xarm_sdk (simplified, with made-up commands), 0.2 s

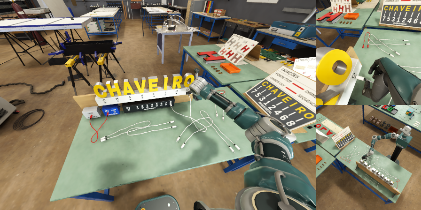R 659 -367 174, 59 25 -77, 1 -95 -30, 11, tips 17 29 106, 18 65 108, 7 44 74, -10 40 66, -21 39 59. Base. Head -11 46. Camera 132 -21 668, 68 -14 -72, -20 -98 0
arm.set_servo_cartesian([659.1, -366.8, 173.9, -158.6, -34.7, -12.1])
arm.set_gripper_position(93)
arm.move_thumb(17.1, 29.0, 106.3)
arm.move_index(17.8, 65.5, 107.8)
arm.move_middle(6.5, 43.6, 73.7)
arm.move_ring(-10.1, 40.3, 66.2)
arm.move_little(-21.2, 39.4, 59.5)
base.move(0.0, 0.0, 0.0)
head.move(-11.5, 45.8)

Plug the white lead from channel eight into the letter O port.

arm.set_servo_cartesian([672.6, -366.6, 161.0, -158.5, -35.1, -12.2])
arm.set_gripper_position(94)
arm.move_thumb(17.1, 28.9, 106.4)
arm.move_index(17.5, 65.4, 107.5)
arm.move_middle(6.5, 43.6, 73.8)
arm.move_ring(-10.2, 40.4, 65.5)
arm.move_little(-21.7, 39.3, 59.0)
head.move(-11.4, 45.8)
